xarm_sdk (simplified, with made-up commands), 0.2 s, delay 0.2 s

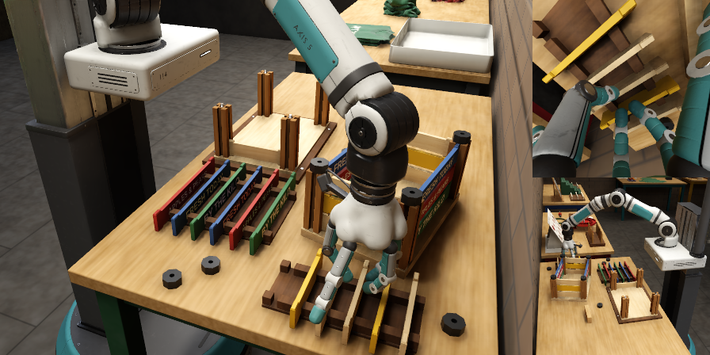R 655 -300 70, 0 0 -100, 100 0 0, 20, tips 0 -18 146, 113 -37 129, 11 15 147, -10 15 146, -111 -36 131. Base. Camera 722 -842 558, -32 80 -51, 93 38 0
arm.set_servo_cartesian([654.7, -299.6, 69.9, 180.0, 0.1, 90.1])
arm.set_gripper_position(108)
arm.move_thumb(0.0, -18.0, 146.3)
arm.move_index(112.8, -36.7, 129.2)
arm.move_middle(10.7, 14.8, 146.5)
arm.move_ring(-10.2, 14.7, 146.4)
arm.move_little(-111.4, -36.2, 130.6)
base.move(0.0, 0.0, 0.0)

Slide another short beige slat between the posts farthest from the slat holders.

arm.set_servo_cartesian([655.6, -299.9, 38.6, 180.0, 0.1, 90.2])
arm.set_gripper_position(64)
arm.move_thumb(0.0, -14.0, 146.3)
arm.move_index(113.0, -36.8, 128.9)
arm.move_middle(7.7, 10.8, 146.5)
arm.move_ring(-8.2, 10.7, 146.4)
arm.move_little(-112.4, -36.2, 128.6)
